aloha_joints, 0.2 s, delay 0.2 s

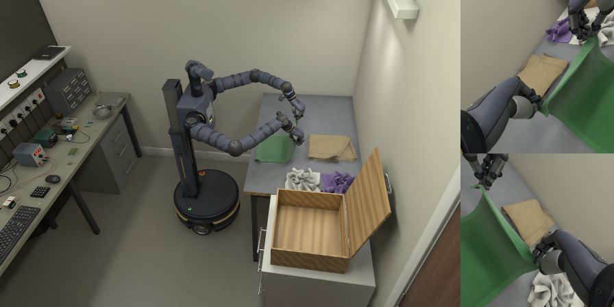R joints 90 32 -77 76 76 -69 20, 674 -134 160, -5 1 -100, 91 41 -4, 0, tips 16 50 120, 21 63 125, 4 59 124, -13 57 122, -27 60 110. L joints 96 28 -85 74 80 -66 25, 674 95 169, -5 0 -100, -91 41 4, 0, tips 13 -47 123, 22 -54 127, 3 -46 123, -13 -47 122, -27 -49 109. Torso joints 591. Base. Camera 672 -1756 1517, -18 72 -67, 98 19 -7
[1.668, 0.484, -1.489, 1.295, 1.390, -1.158, 0.438, 0.00, 0.013, -0.047, 0.123, 0.022, -0.054, 0.127, 0.003, -0.046, 0.123, -0.013, -0.047, 0.122, -0.027, -0.049, 0.109, 1.566, 0.561, -1.346, 1.322, 1.333, -1.207, 0.356, 0.00, 0.016, 0.050, 0.120, 0.021, 0.063, 0.125, 0.004, 0.059, 0.124, -0.013, 0.057, 0.122, -0.027, 0.060, 0.110, 0.591, 0.000, 0.000, 0.000]

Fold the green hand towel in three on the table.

[1.598, 0.432, -1.498, 1.175, 1.340, -1.056, 0.377, 0.00, 0.021, -0.080, 0.103, 0.018, -0.026, 0.113, 0.005, -0.039, 0.119, -0.013, -0.048, 0.122, -0.028, -0.048, 0.109, 1.513, 0.506, -1.373, 1.194, 1.297, -1.092, 0.285, 0.00, 0.019, 0.072, 0.106, 0.020, 0.043, 0.117, 0.005, 0.052, 0.121, -0.013, 0.058, 0.122, -0.028, 0.060, 0.110, 0.591, 0.000, 0.000, 0.000]
